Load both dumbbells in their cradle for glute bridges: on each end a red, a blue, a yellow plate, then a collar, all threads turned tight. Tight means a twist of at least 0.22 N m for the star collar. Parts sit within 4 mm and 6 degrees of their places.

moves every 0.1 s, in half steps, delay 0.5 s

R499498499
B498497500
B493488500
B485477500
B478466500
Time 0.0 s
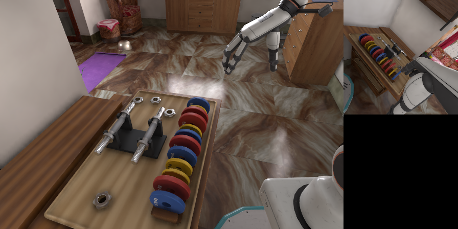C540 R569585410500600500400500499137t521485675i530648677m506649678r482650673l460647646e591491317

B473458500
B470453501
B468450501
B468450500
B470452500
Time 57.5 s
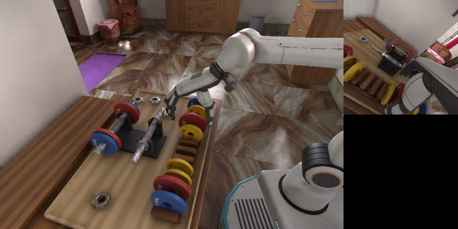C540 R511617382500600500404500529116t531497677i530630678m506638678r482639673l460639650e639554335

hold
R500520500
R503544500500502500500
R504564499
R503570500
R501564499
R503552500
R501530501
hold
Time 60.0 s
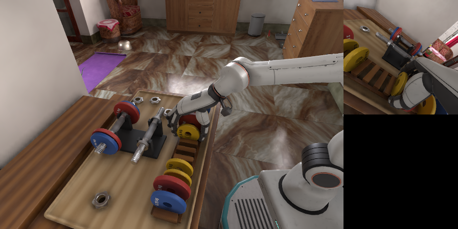C540 R512637381500600500404500529086t529523679i532621680m506638678r482639673l460639650e638554335

R503476497
R503454500
R501434501
R499420501
R496416504
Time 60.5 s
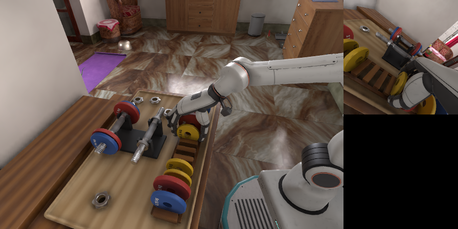C540 R512637381500600500404500529086t533522679i532621680m506638678r482639673l460639650e638554335

R481422515
R465434530
R445458546
R430476557
R423492564
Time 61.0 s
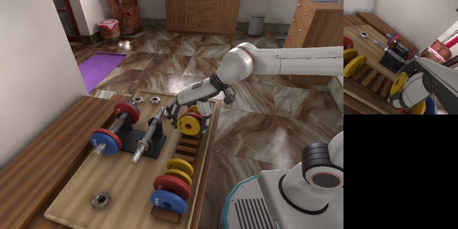C540 R512619382500600500404500530086t533522679i532621680m506638678r482639673l460639650e640554335

R421496565
R421500565
R421500565
R423498564
R421498565
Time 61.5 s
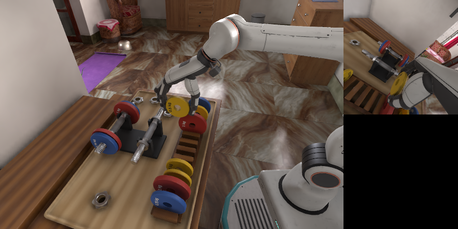C540 R498609393501600500404501529086t533522679i532621680m506638678r482639673l460639650e621552343

R421498565
R423500564
R430512554
R439530546
R459550524
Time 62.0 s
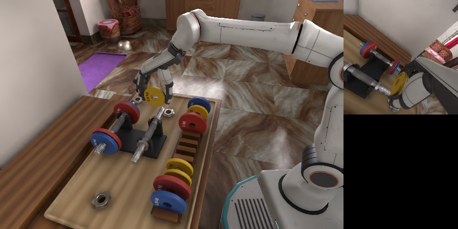C540 R474610412502600499404502529086t533522679i532621680m506638678r482639673l460639650e596556357

R476564509501500504500
R489558497
R497542494
R502518493
R502502496
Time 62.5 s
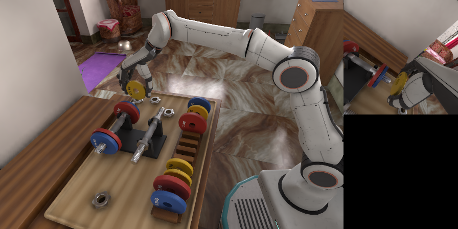C540 R457616426502600499404502529086t533522679i532621680m506638678r482639673l460639650e578566369

hold
hold
hold
hold
R503492497
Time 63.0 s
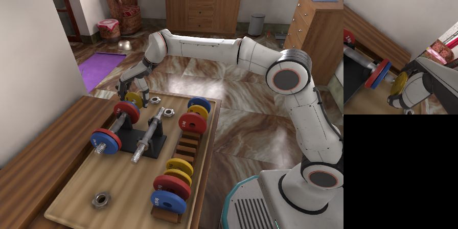C540 R455629425500600500404500529086t533522679i532621680m506638678r482639673l460639650e578566368

hold
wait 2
R503500494
R505504490
R502502487
R499498487
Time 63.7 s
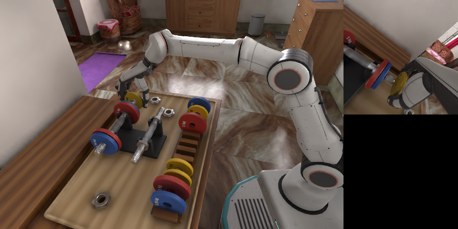C540 R455628425500600500404500529086t533522679i532621680m506638678r482639673l460639650e578566368

R498494486
R496494484
R495494474
R491494464
R489494456
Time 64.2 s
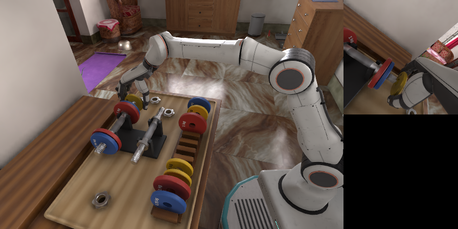C540 R455630423500600500404500529086t533522679i532621680m506638678r482639673l460639650e578565367

R489498459
R495496474
R499496490
hold
hold
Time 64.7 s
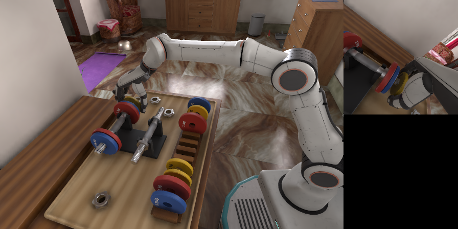C540 R452630414500600500404500529086t533522679i532621679m506638678r482639673l460639650e579564364

Rt504495500i500505500m500509500r500506500l500508496
Rt506491501i500508500
Rt508489501i500509500r500506500
R501500499t508491500i500505500r500504500
Rt504498499i500498500r500503500
Rt497502499i500496500
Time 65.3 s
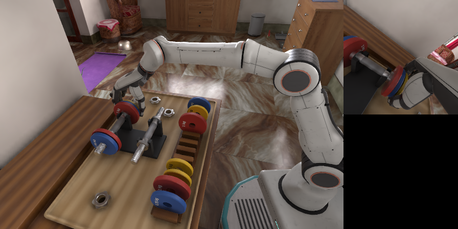C540 R452630412500600500404500529092t533520679i532623680m506643678r482642673l460643648e579564363

Rt492498499i499498499
Rt492495499
Rt495494499
Rt497495499i499500499
Rt498496499
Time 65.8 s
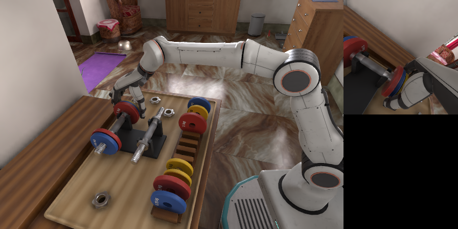C540 R451630412500600500404500529104t539512679i532627680m506647678r482648673l460647646e579564363

Ri499500500
R503496500t499498500
R504482507i500501500
R506464516t500499500
R510442526
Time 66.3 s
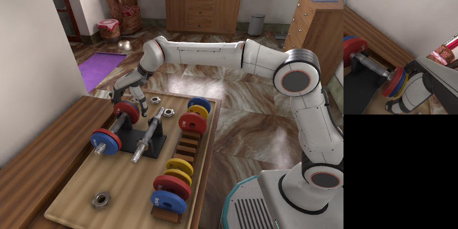C540 R451630412500600500404500529111t531504677i530627678m506647678r482648673l460647646e579564363

R513426532
R520418528
R526424514
R535444481
R543468449
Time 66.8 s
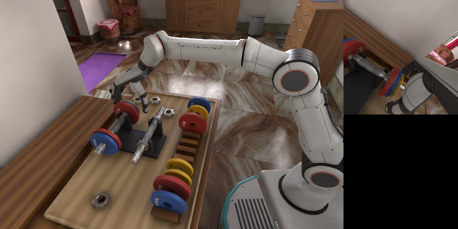C540 R453623416500600500404500529114t531503677i530628678m506647678r482648673l460647646e579564364

R549488424
R550500413
R551504408
R553506410
R554504409
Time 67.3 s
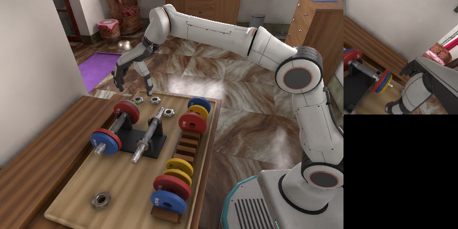C540 R462606412499600500404500529114t531503677i530628678m506647678r482648673l460647646e584561362

R551504408
R551504408
R553506410
R550504413
R551504408
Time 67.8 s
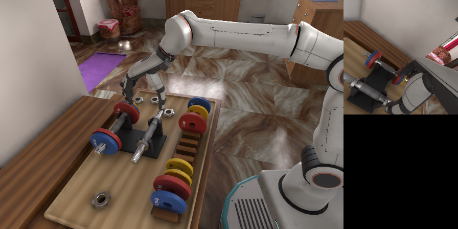C540 R475608387499600500404499530114t531503677i530628678m506647678r482648673l460647646e605553349

R553504410
R551506411
R547512415
R541520424
R527530450
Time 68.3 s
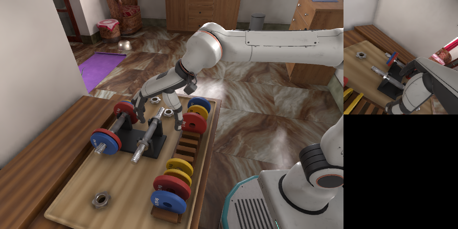C540 R488609365499600501404499529114t531503677i530628678m506647678r482648673l460647646e624552343

R515534475
R504522493
R501508499
hold
hold
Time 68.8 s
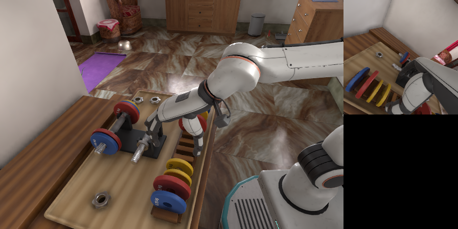C540 R500614344499600501404499529114t531503677i530628678m506647678r482648673l460647646e637553345

hold
hold
R500500503
hold
R499500501
hold
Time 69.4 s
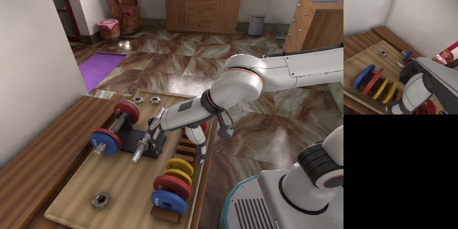C540 R500617343500600500404500529114t531503677i530628678m506647678r482648673l460647646e637553345

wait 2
R501520501
R500542500
R500562500
R500568500
R500566500500502500500
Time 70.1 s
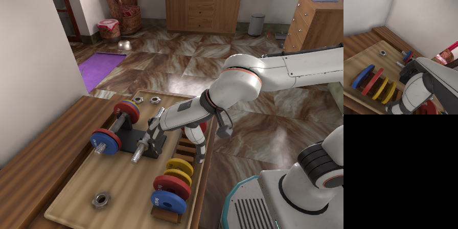C540 R500617343500600500404500529114t531503677i530628678m506647678r482648673l460647646e637553345

R500550500
R501528501
R501508501
hold
hold
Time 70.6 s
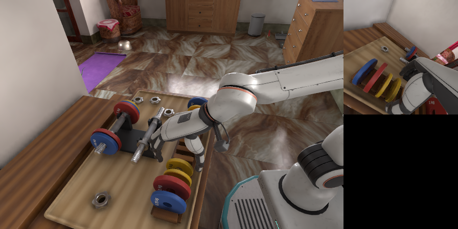C540 R500631343500600500404500529114t531503677i530628678m506647678r482648673l460647646e635553345

Rt501509500i500491500
Rt501524500i501486500
Rt500524500i501490501
Rt500524499i501492501
Rt500526499i501494502
Rt500527498
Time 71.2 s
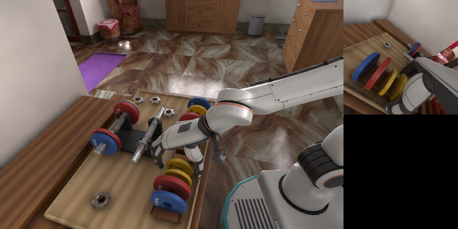C540 R500636343500600500405500530111t531504677i530626678m506647678r482648673l460647646e635553345

Rt500527497i501490501
Rt500523497
Rt500518498
Rt502514498
hold
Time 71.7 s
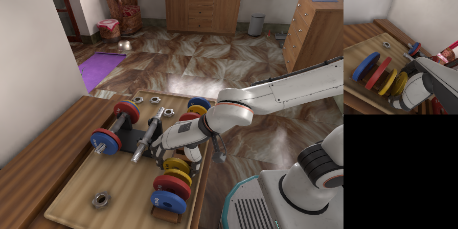C540 R500636343500600500405500530090t531525678i532625680m506647678r482648673l460647646e635553345

hold
R503492500
R507478499
R506454500
R500434500
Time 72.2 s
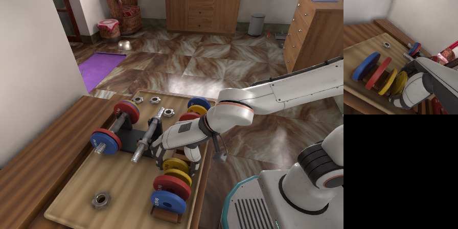C540 R500636343500600500404500530090t531525678i534625680m506647678r482648673l460647646e635553345

R486422499
R466424502
R435442503
R409460505
R396470506
